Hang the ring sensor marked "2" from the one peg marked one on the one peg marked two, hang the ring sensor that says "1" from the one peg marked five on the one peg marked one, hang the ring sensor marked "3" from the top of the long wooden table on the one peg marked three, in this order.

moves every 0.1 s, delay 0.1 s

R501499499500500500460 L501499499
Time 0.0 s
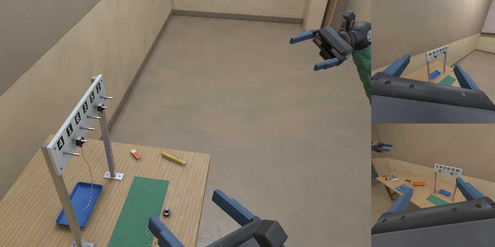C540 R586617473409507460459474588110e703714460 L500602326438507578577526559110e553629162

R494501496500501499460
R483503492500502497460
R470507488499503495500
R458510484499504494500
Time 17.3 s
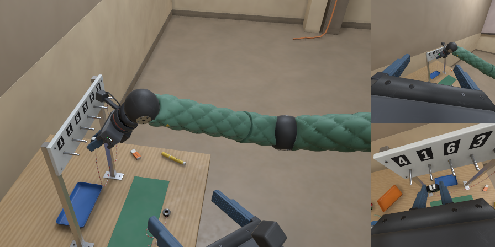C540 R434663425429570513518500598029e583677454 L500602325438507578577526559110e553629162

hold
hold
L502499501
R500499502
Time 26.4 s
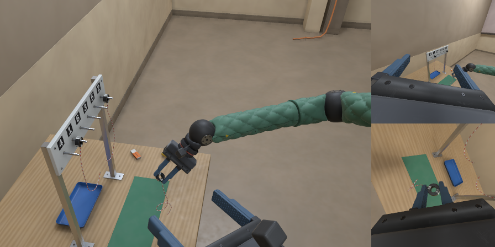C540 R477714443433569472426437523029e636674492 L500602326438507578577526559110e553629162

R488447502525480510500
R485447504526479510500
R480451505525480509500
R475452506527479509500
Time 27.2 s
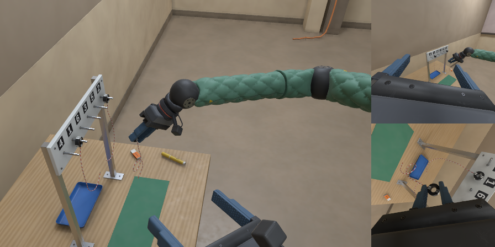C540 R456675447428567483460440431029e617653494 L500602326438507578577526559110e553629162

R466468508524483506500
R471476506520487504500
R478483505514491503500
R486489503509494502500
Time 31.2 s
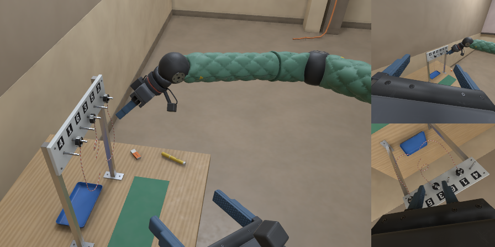C540 R456655452426566489483466407043e615640497 L500602325438507578577526559110e553629162

R523489498
R515492499
R508496500 L501499499
R504497499
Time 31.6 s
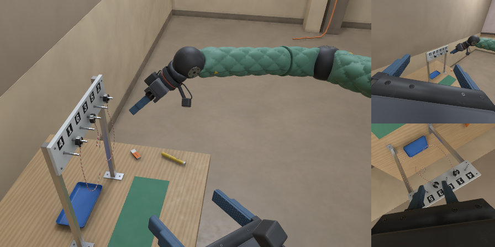C540 R462652451426567489483466408043e621639500 L500602326438507578577526559110e553629162

hold
hold
hold
R501498500
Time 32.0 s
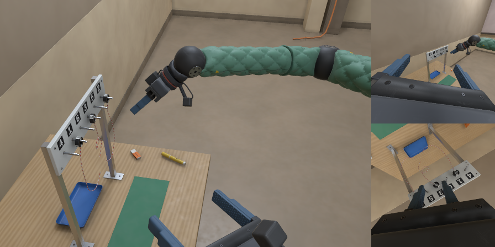C540 R463652451426567489483466408043e621639500 L500602326438507578577526559110e553629162

hold
hold
hold
hold
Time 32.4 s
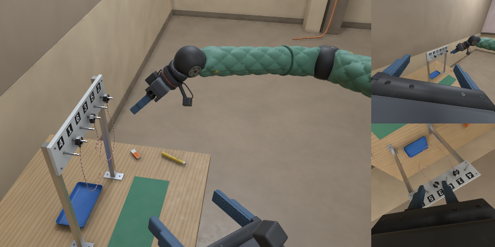C540 R463652451426567488483466408043e621639500 L500602325438507578577526559110e553629162

hold
hold
hold
hold
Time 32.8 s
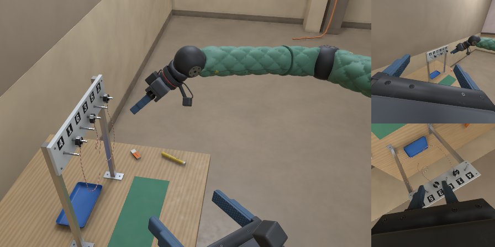C540 R463652451426567488483466408043e621639500 L500602325438507578577526559110e553629162

hold
hold
hold
hold
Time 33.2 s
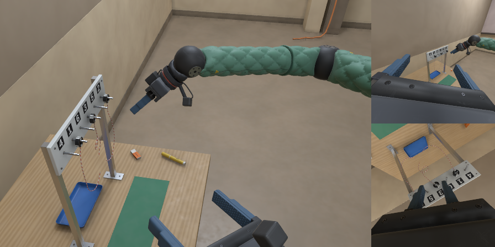C540 R463652451426567488483466408043e621639500 L500602325438507578577526559110e553629162

hold
hold
hold
hold
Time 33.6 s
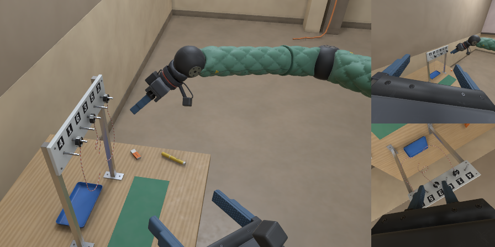C540 R463652451426567488483466408043e621639500 L500602325438507578577526559110e553629162

done
